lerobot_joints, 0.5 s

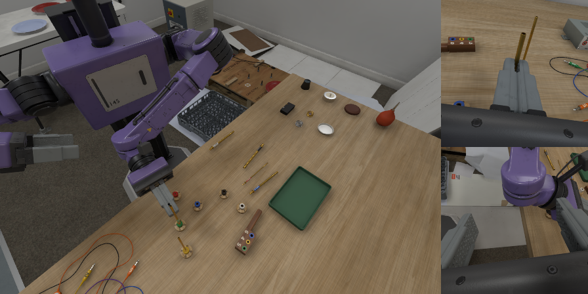R joints 141 97 65 128 122 83 -98, 361 -222 193, 11 88 -47, 90 11 41, 94. L joints 113 0 66 96 4 97 84, 591 -103 92, 97 0 -24, 0 -100 0, 4. Torso joints 614. Camera 808 -123 572, -49 37 -79, 60 80 0
{"right_j1.pos": 140.7, "right_j2.pos": 96.9, "right_j3.pos": 65.4, "right_j4.pos": 128.2, "right_j5.pos": 122.4, "right_j6.pos": 82.7, "right_j7.pos": -98.3, "right_grip.pos": 100, "left_j1.pos": 112.5, "left_j2.pos": 0.0, "left_j3.pos": 66.1, "left_j4.pos": 96.0, "left_j5.pos": 3.8, "left_j6.pos": 97.1, "left_j7.pos": 84.2, "left_grip.pos": 4, "t1.pos": 614.5}

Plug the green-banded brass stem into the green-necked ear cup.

{"right_j1.pos": 140.6, "right_j2.pos": 96.8, "right_j3.pos": 65.3, "right_j4.pos": 128.0, "right_j5.pos": 122.4, "right_j6.pos": 82.7, "right_j7.pos": -98.4, "right_grip.pos": 100, "left_j1.pos": 111.7, "left_j2.pos": -0.2, "left_j3.pos": 65.6, "left_j4.pos": 95.6, "left_j5.pos": 3.5, "left_j6.pos": 96.9, "left_j7.pos": 84.7, "left_grip.pos": 0, "t1.pos": 614.3}
